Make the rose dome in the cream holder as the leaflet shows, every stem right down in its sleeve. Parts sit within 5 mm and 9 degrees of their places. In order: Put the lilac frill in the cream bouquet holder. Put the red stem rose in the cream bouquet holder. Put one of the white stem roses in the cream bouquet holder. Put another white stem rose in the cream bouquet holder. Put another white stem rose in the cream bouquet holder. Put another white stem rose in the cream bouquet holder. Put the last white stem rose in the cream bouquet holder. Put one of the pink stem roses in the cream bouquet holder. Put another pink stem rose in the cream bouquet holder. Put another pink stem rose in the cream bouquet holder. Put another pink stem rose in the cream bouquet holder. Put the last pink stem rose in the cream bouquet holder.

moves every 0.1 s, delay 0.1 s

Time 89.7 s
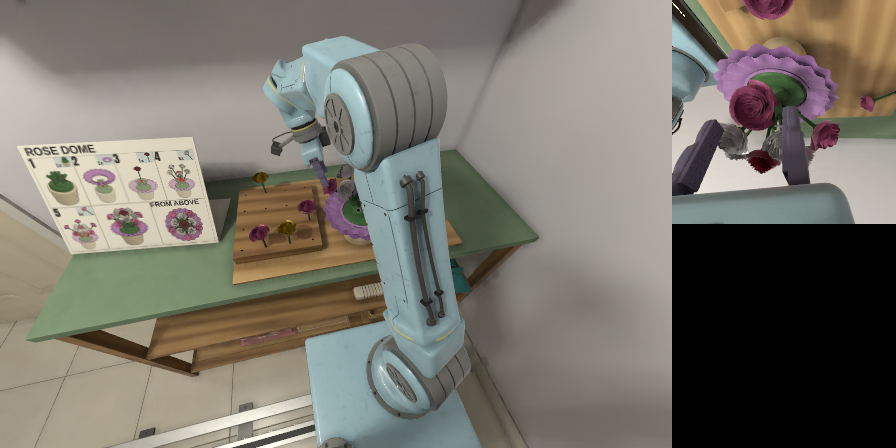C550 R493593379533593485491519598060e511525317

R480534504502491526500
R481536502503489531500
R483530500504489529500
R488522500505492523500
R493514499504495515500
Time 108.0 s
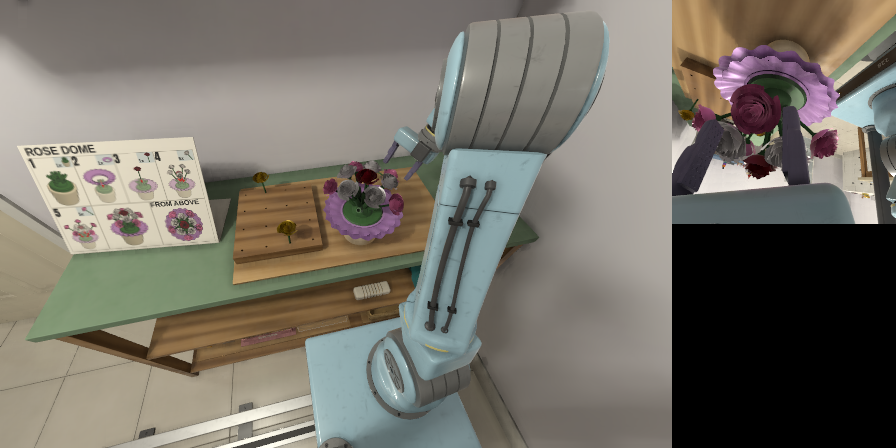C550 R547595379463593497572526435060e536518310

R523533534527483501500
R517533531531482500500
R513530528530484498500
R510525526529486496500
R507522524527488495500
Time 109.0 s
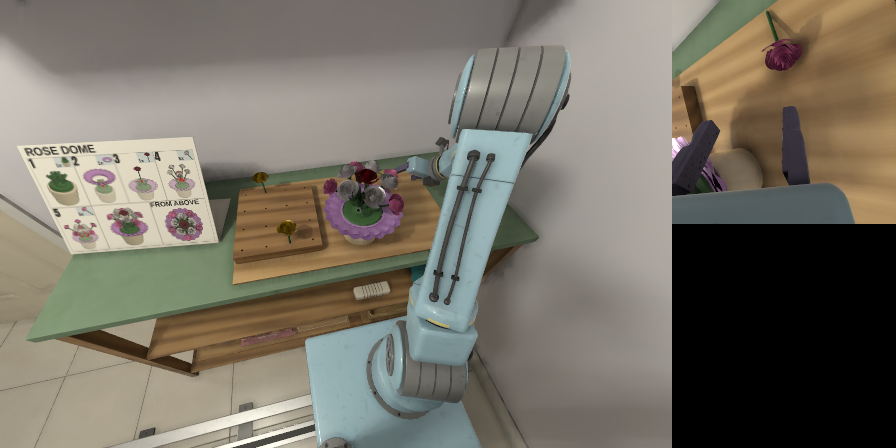C550 R561620407459572556590539517064e549527329

R501517520522493490500
R499519521522493489500
R499518520521494488500
R498515516517495490500
R497511511511497492500
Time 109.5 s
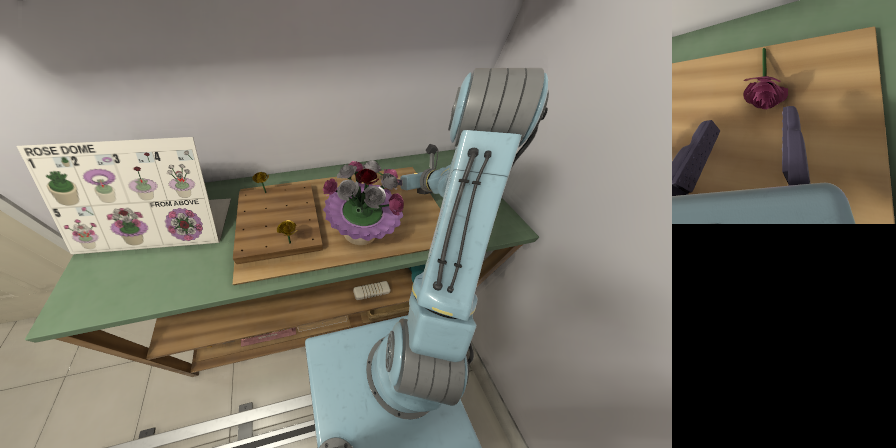C550 R561629418461553575591511540064e555536340

R498506506506499496500
hold
hold
hold
R496504508500499500500
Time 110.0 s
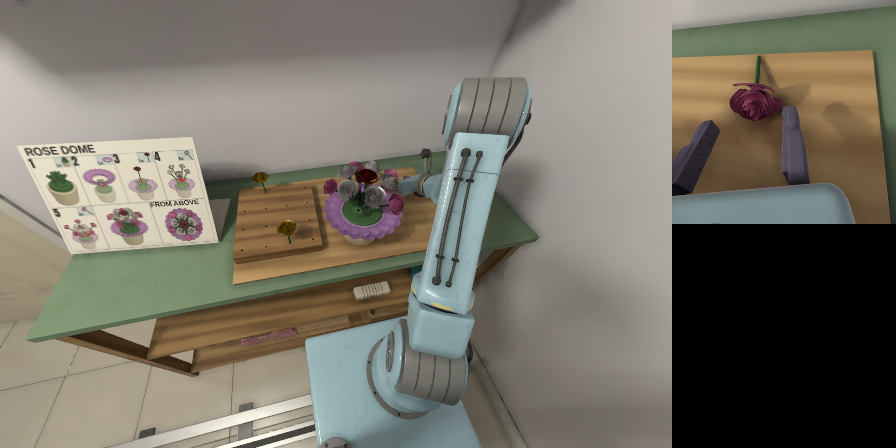C550 R560632421462547580590500543064e555539344

R492509518500498500500
R488514524
R487514523
R489510515
R493504507
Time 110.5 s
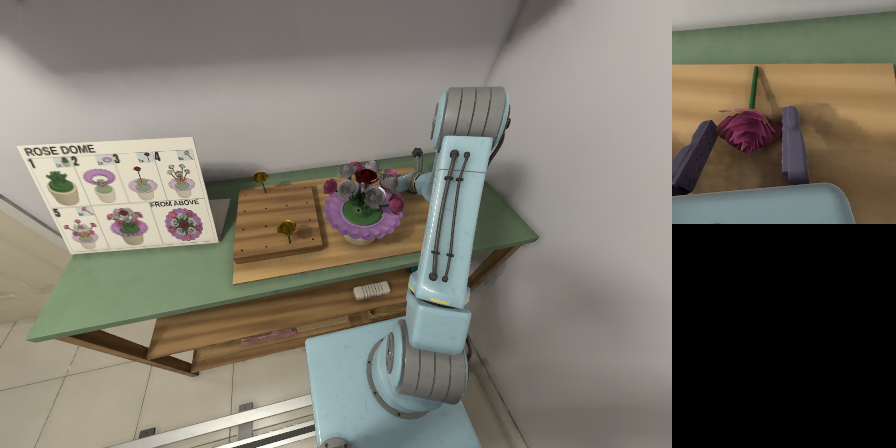C550 R556637430461547579590500545064e553545351

R497501502
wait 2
R500500500500500500460
R500500500500500500460
R500500500500500500460
hold
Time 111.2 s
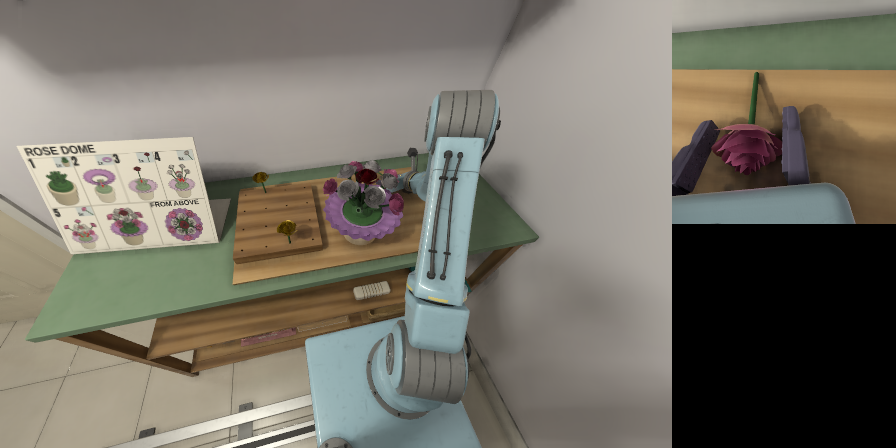C550 R553639432461547579590500545064e552546352

hold
hold
R500500500500500500460
R500500500500500500490
R500500500500500500490
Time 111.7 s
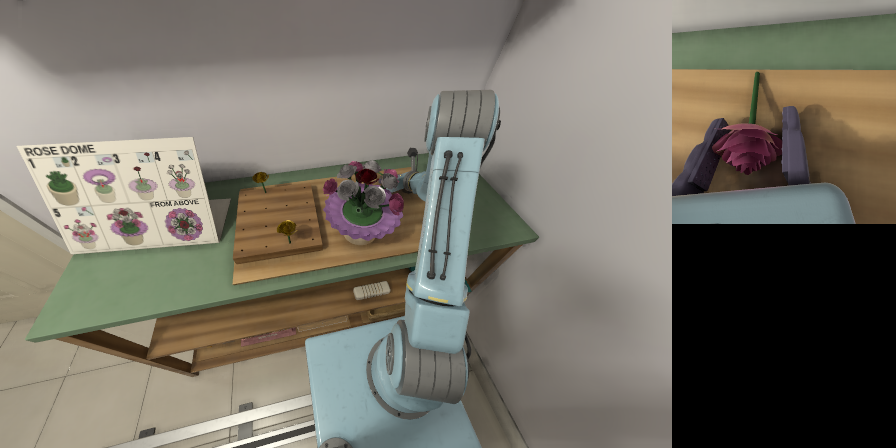C550 R553639432461547579590500545052e552546352

R500500500500500500490
R500499500
R500496500
R500491500
R500483500
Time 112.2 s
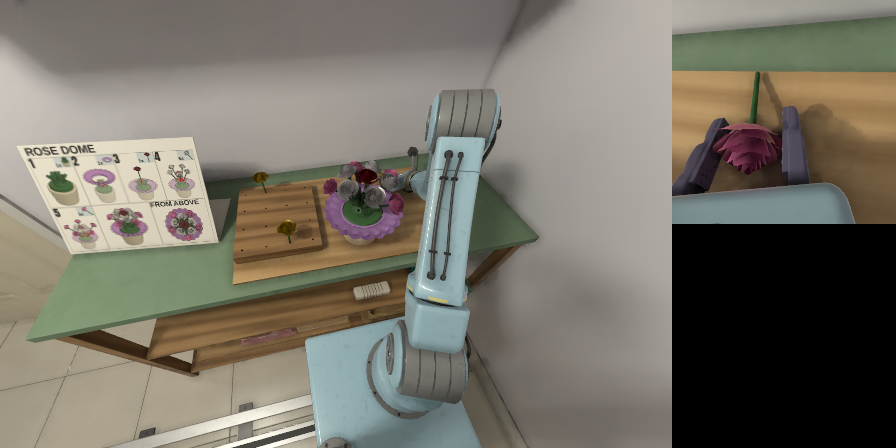C550 R553637432461547579590500545051e552546352

R500476500
R500472500
R500476500
R500486500
R500495500
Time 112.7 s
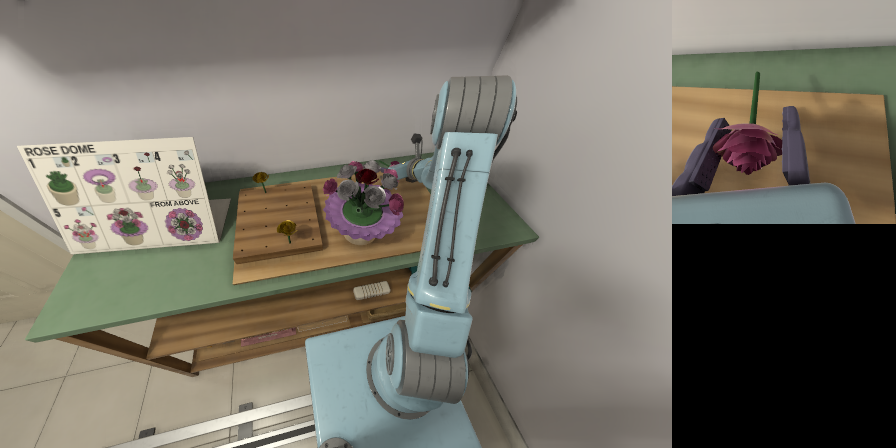C550 R554625432461547579590500544051e551539345

hold
hold
R500493500
R498484499499499500500
R492470496497499498500
R483462493494500496500
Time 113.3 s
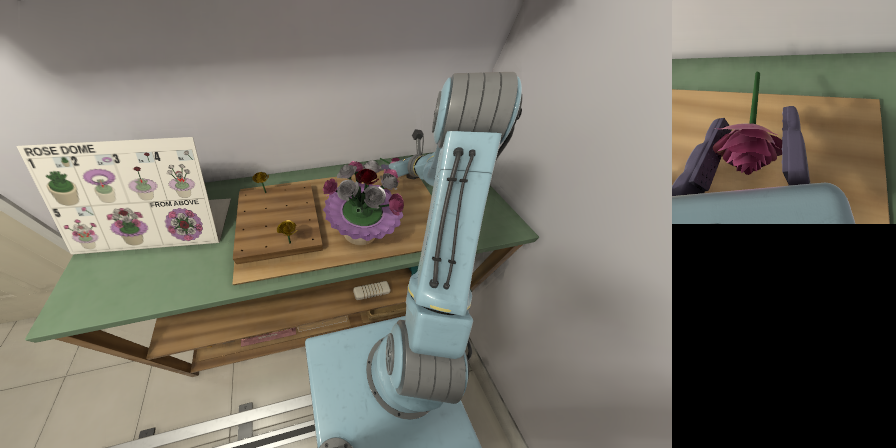C550 R554623432461547579589500545051e550537342

R475465489491500494500
R470473486488499493500
R468479485487499492500e474484474
R469484486486499492500e469490480
R471490487486500492500e468494486
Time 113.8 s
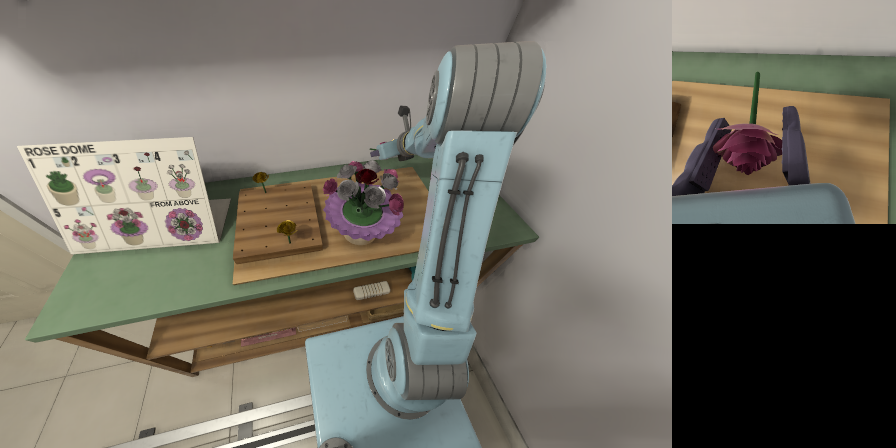C550 R542606426465562570589498546051e539525326

R473492487485500492500e470497489
R473492486485499492500
R470493484483499491500
R466494482481499490500
R463495481480499489500
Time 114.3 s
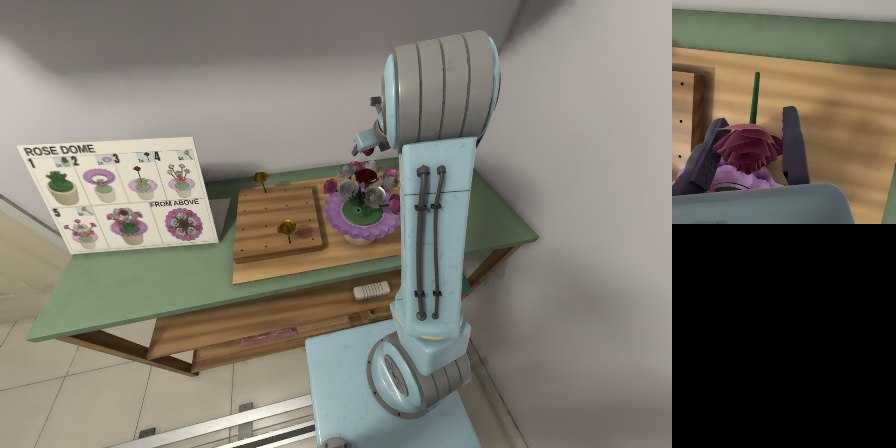C550 R525600418477585548587497549051e524523320

R460497479478499488500
R453499474475499486500e467513508
R447503471473499485500e470517514
R445510471473498487500e469521518
R446519473476498489500e466525519
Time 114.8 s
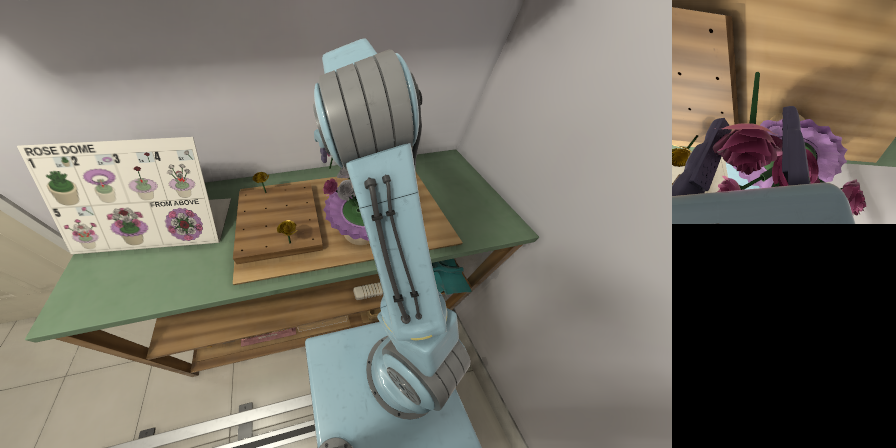C550 R501598405499600509585497552051e507528321

R456531478482499492500e469525516
R471536485488499495500
R487530493494500498500
R496518498498500500500
R500508499
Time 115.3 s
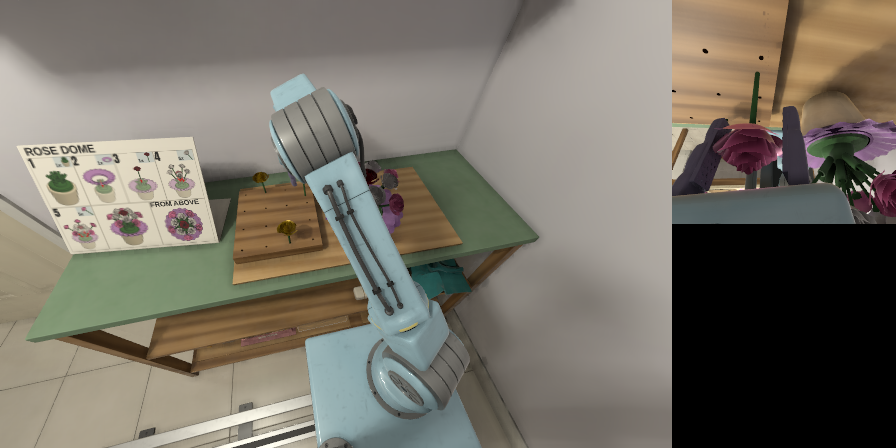C550 R483611395513597481584499554051e494540328

hold
hold
hold
R501502500
R503504500
